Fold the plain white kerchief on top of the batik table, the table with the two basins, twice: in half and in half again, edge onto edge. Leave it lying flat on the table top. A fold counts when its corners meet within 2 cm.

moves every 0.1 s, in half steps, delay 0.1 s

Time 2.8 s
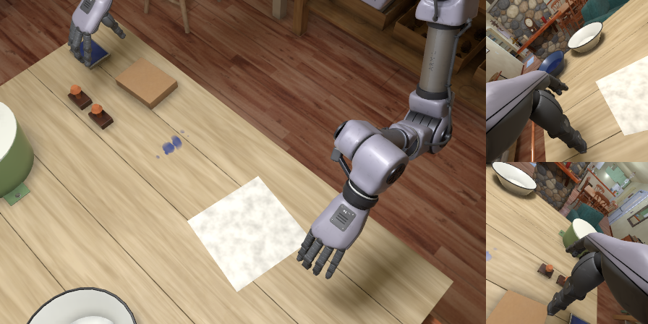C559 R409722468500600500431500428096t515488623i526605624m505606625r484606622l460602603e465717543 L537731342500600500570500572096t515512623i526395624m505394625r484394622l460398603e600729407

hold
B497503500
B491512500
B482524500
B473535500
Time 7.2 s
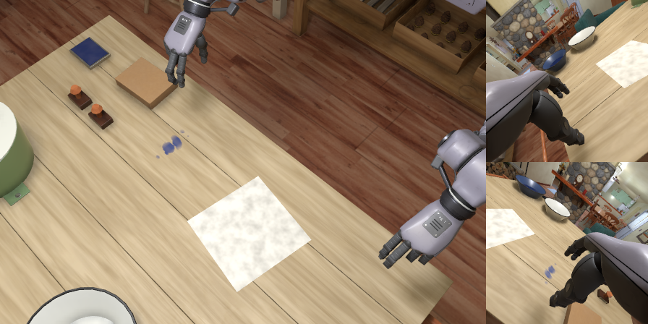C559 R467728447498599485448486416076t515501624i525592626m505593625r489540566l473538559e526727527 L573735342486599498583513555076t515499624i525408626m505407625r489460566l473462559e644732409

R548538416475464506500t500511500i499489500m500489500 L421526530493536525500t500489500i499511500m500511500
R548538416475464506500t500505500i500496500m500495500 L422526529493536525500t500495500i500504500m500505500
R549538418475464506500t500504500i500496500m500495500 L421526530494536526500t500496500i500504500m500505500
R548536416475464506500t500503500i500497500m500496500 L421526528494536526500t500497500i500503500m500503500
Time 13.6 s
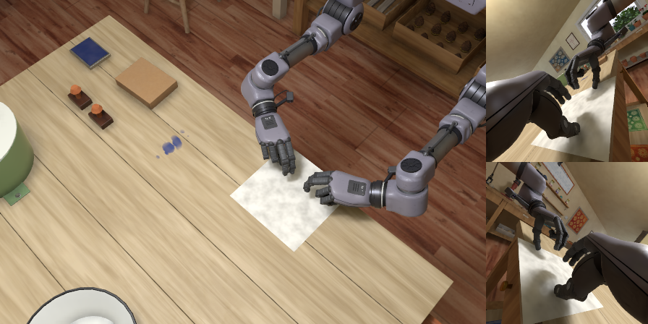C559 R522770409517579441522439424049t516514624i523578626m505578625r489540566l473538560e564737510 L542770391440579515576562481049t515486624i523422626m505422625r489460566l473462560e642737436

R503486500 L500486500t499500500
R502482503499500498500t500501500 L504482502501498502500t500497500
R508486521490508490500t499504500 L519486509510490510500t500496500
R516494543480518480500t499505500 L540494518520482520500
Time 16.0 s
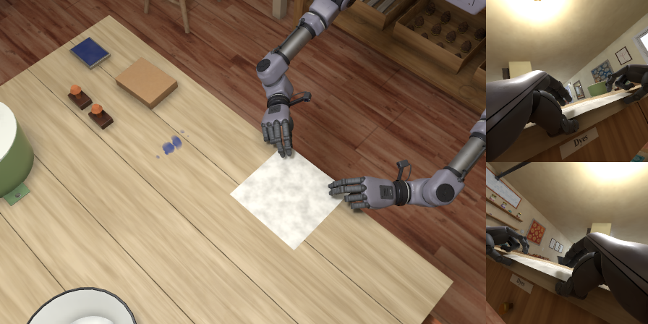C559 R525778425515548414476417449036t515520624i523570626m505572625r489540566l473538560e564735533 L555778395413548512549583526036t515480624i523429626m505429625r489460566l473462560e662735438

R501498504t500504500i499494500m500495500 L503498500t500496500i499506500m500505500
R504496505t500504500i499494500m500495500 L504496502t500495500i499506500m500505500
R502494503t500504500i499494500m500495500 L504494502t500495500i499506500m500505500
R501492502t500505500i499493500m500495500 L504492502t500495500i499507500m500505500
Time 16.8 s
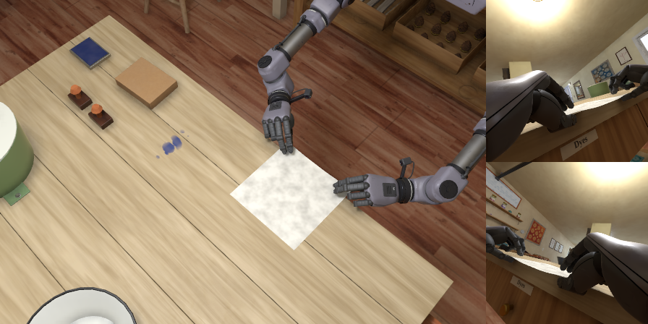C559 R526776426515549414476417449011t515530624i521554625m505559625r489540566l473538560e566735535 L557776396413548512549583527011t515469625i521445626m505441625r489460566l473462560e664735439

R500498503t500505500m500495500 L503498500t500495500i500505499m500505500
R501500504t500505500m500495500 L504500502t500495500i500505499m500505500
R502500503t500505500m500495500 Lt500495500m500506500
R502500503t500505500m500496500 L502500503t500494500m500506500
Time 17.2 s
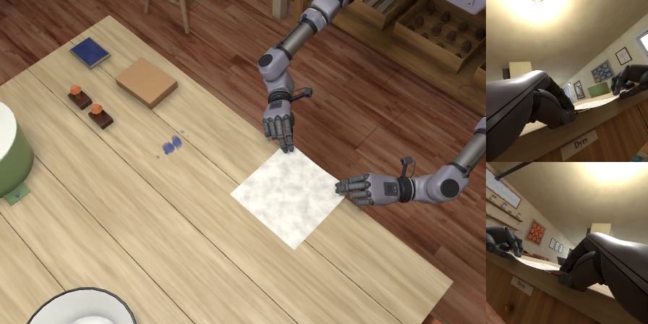C559 R526775427515548414476417449001t515536625i521551625m505553626r489540566l473538560e566734536 L558775396413548512549583526001t515464625i521450625m505447626r489460566l473462560e665735440

Rt500506500i500496500m500494500 Lt500492499m500506499
R500496500500500497500t500507499 L500496500502502499500t500495499i500502500m500502499
R493482490510500490500t500508499 L490484490510502490500t500490496i500505498m500504497r500500498l500500499
R482466479519500481500t500508498i500497499m500496498 L479466481520500480500t500489497i499506498m500504498r500500497l500500497
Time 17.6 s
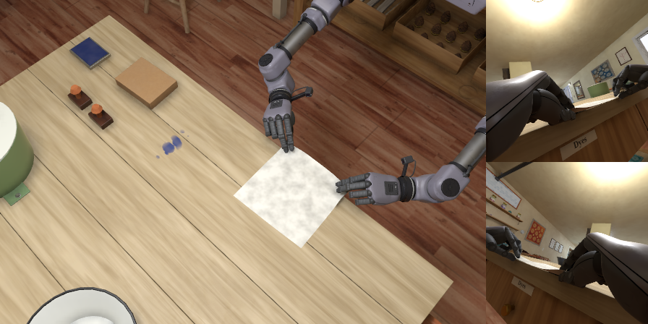C559 R526775427516549414475418449000t515537626i521551626m505550627r489540566l473538560e567734536 L558775396414549513550582527000t515463626i521449626m505451626r489460566l473462560e665735440

R474456472525500477500t500511497i500495499m500495497r500500497l500500498 L471454474526500474500r500500497
R473454470527500473500 L472452471527500473500r500500497
R474454472529502472500m500495497r500500497l500500497 L474454472527498473500r500500497l500500498
R477456475529502472500r500500497 L478458476529498472500l500500498
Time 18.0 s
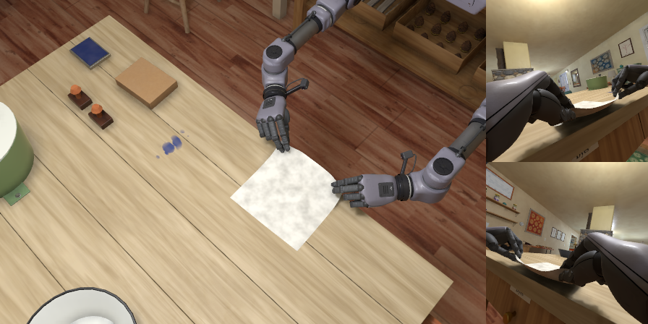C559 R522767422526560424462434435000t515538626i521551626m505549627r489540563l473538558e571735530 L553767391423560524564566540000t516463626i521449626m505451626r489460562l473462557e659736444

R478460479530502473500r500500497l500500498 L478460479529498472500r500499498
R478462479532502472500l500500498 L478462476529498472500i499506498l500499498
R475468476530502473500r500501498 L476468473529498472500r500499499
R473476473529500472500l500501498 L474474472529500472500r500499499
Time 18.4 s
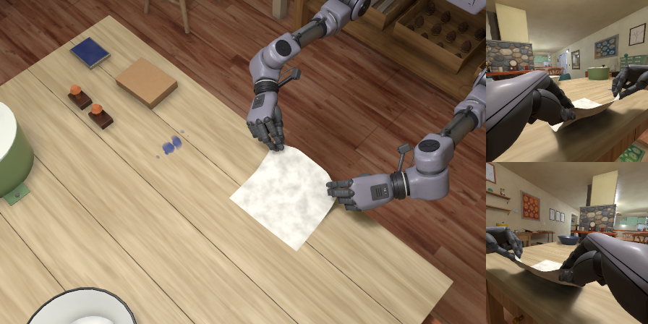C559 R517759418538568437451457424000t515538626i521551626m505550627r489540560l473538555e570737519 L549759387435567536574543552000t516463626i521449626m505451626r488459560l473462554e648737443

R469480468529500472500r500501499 L469480468529500472500
R466484467529500472500 L468484466528500470500
R470486470527500476500 L470486470526500474500
R474490474522500479500 L475490476522500479500
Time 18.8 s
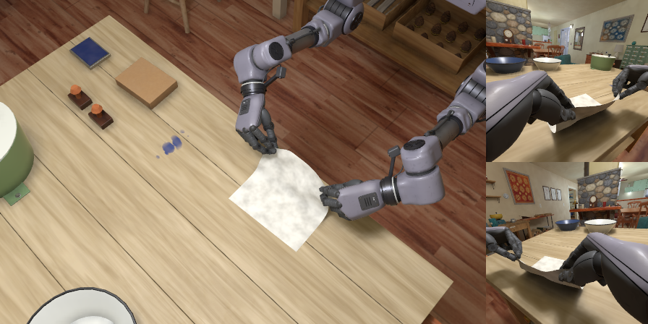C559 R512755412552570451445483418000t515538626i521551626m505550627r488541559l473539554e560736506 L543755381449570550580516558000t516463626i521449626m505451626r488458559l473461554e635736433

R487494485513500488500 L487494485512500486500
hold
R501500502
L501500502500500500500
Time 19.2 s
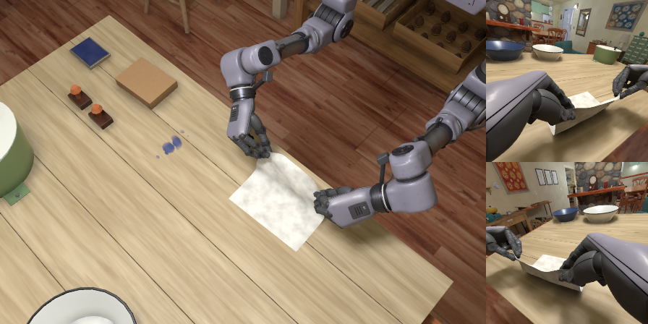C559 R509754410557570457444494417000t515538626i521551626m505550627r488541559l473539554e557736502 L541754379455570555581505559000t516463626i521449626m505451626r488458559l473461554e631735430

hold
hold
hold
hold
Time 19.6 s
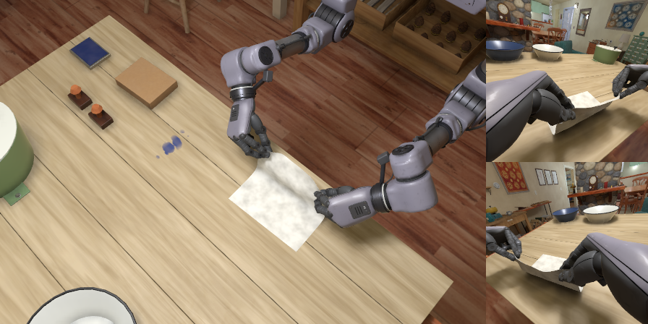C559 R509754410557570457444494417000t515538626i521551626m505550627r488541559l473539554e557736502 L541754379455570555581505559000t516463626i521449626m505451626r488458559l473461554e631735430

hold
hold
hold
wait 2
R484504482510500490500 L487506485510500490500
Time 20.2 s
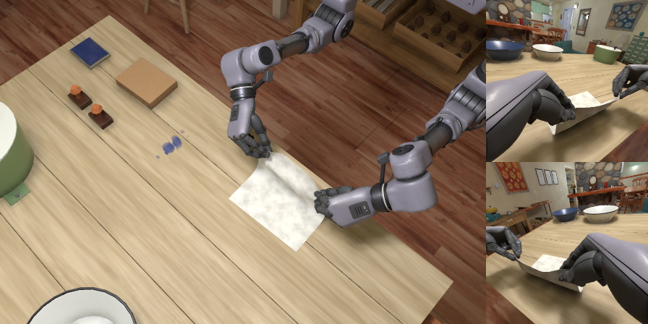C559 R509754410557570457444494417000t515538626i521551626m505550627r488541559l473539554e557736502 L541754379455570555581505559000t516463626i521449626m505451626r488458559l473461554e631735430

R470508465520500480500 L473510470520500480500
R456506450527500476500 L463508455527500476500
R455510451528500474500 L465510456527500473500
R459520453527500473500 L467522457527500473500
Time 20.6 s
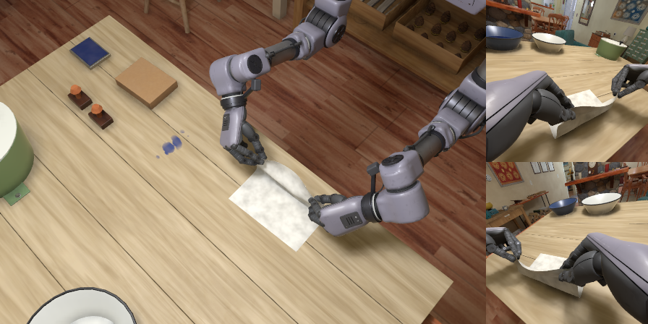C559 R504755403566567466445513418000t515538626i521551626m505550627r488541559l473539554e545731490 L536755373464567565580487558000t516462626i521449626m505451626r488458559l473461554e621731418

R457528455527500476500 L463528455526500474500
R463536460523500481500 L466536460521500478500
R468542466517502485500 L473542466515500484500
R477544475510502493500 L478544474509500491500
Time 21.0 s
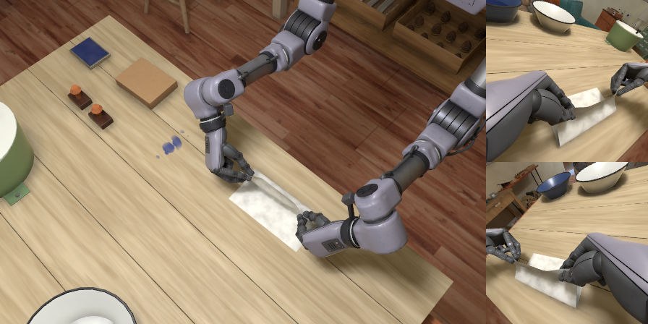C559 R496761394577560478449536422000t515538626i521551626m505550627r488541559l473539554e532721477 L529761365475560576576464553000t516462626i521449626m505451626r488458559l473461554e610722404

R480540480505500496500 L482540479502498496500
R484534482 L485532483
R487530485 L487530485
R491518491 L492518489
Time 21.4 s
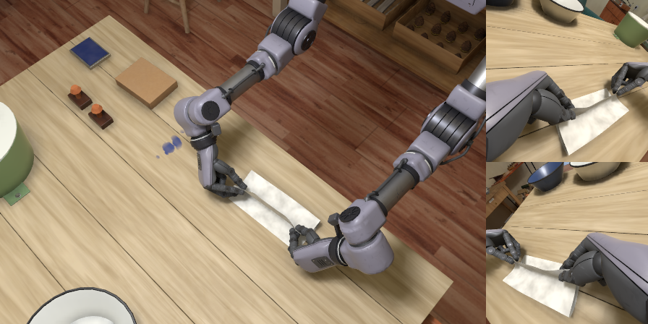C559 R492769390579558479451540423000t515538626i521551626m505550627r488541559l473539554e526714471 L526769361476558578575460553000t516462626i521449626m505451626r488458559l473461554e606717398

hold
hold
R500500500
hold
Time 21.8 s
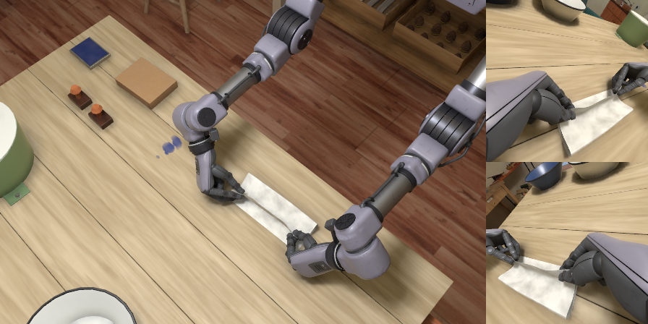C559 R492770389578558479450540423000t515538626i521551626m505550627r488541559l473539554e525713470 L525770360476559577575460553000t516462626i521449626m505451626r488458559l473461554e605716398

hold
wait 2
R510482510498500501500 L508480511498500501500
R521462522496500505500 L519462523497500502500
R531454536491500509500m500494497 L530454535493500507500
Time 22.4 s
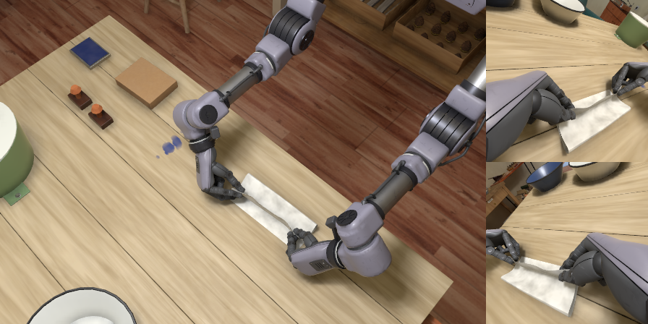C559 R493766391577560478449538423000t515538626i521551626m505550627r488541559l473539554e529717474 L527767362475560576575462554000t516462626i521449626m505451626r488458559l473461554e608720401

R535452539487500512500 L534452540488500514500
R538454542480500517500 L536452543481502519500
R542460544476500522500 L539460546478502524500
R540470545473500524500 L539468546474502526500
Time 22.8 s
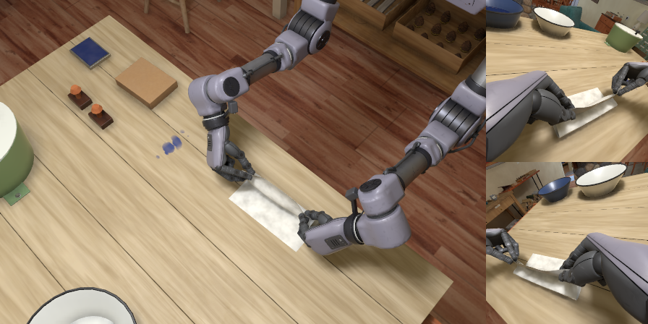C559 R500757399569566470445521419000t515538626i521551626m505549626r488541559l473539554e542729486 L534758370468566568579478557000t516463626i521449626m505451626r488458559l473461554e619729414

R539476543473498524500 L539478543474500526500
R537484540475498523500 L534484540476500525500
R531486532477500519500 L529488533479500522500
R519492519485500511500 L517490520488500514500m500504498
